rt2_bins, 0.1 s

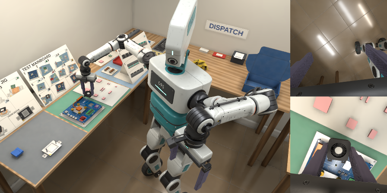R 366 -533 78, 0 0 -100, -74 67 0, 51. L 362 447 415, 0 0 -100, 0 -100 0, 128. Base. Camera 767 748 1146, -44 -63 -64, -84 54 5

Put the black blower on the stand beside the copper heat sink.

0 133 130 128 128 128 159 167 128 128 128 128 128 128 0 128 128 128
